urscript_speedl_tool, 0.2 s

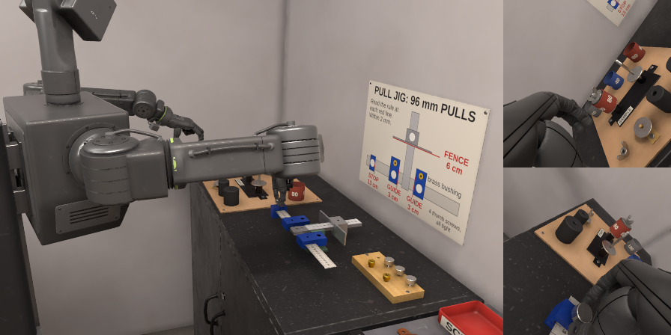R 86 480 1117, 0 100 0, -30 0 95, 12, tips 13 23 105, 12 56 106, 6 38 59, -8 34 53, -18 34 47. L -196 400 1389, 19 94 28, -94 26 -23, 53, tips 12 -6 104, 20 -72 105, 5 -72 106, -8 -34 56, -18 -33 50. Base. Camera 561, 1 33 95, 100 -2 0

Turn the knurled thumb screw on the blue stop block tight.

speedl(in_tool([0.000, 0.000, 0.000, 0.00, 0.00, 0.00]), a=5) # right
rq_move(205) # right
set_thumb([-0.034, 0.001, 0.000]) # right
set_index([0.029, -0.001, 0.002]) # right
set_middle([0.000, 0.000, 0.000]) # right
set_ring([0.000, 0.000, 0.000]) # right
set_little([0.000, 0.000, 0.000]) # right
speedl(in_tool([0.000, 0.000, 0.000, 0.00, 0.00, 0.00]), a=5) # left
rq_move(86) # left
set_thumb([0.000, 0.000, 0.000]) # left
set_index([0.000, 0.000, 0.000]) # left
set_middle([0.000, 0.000, 0.000]) # left
set_ring([0.000, 0.000, 0.000]) # left
set_little([0.000, 0.000, 0.000]) # left
set_base([0.000, 0.000, 0.00])
